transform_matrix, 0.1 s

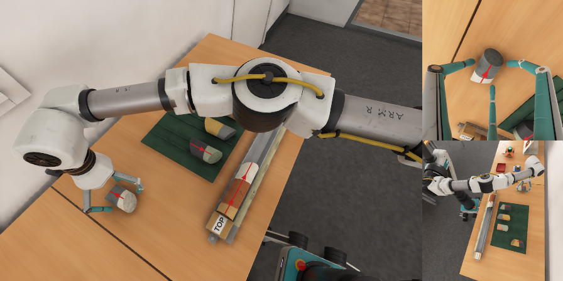R 753 10 22, -1 1 -100, -7 -100 -1, 83, tips 0 -54 199, 39 23 199, -39 22 200. Base. Camera 445 49 584, 21 -46 -86, -92 -39 -1
matrix: 0.998 -0.067 -0.006 0.753 -0.067 -0.998 0.011 0.010 -0.006 -0.010 -1.000 0.022; gripper: 0.083; thumb: 0.000 -0.054 0.199; index: 0.039 0.023 0.199; middle: -0.039 0.022 0.200
base: 0.000 0.000 0.000

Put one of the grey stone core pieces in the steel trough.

matrix: 0.998 -0.067 -0.004 0.754 -0.067 -0.998 0.012 0.010 -0.005 -0.011 -1.000 0.019; index: 0.038 0.023 0.199
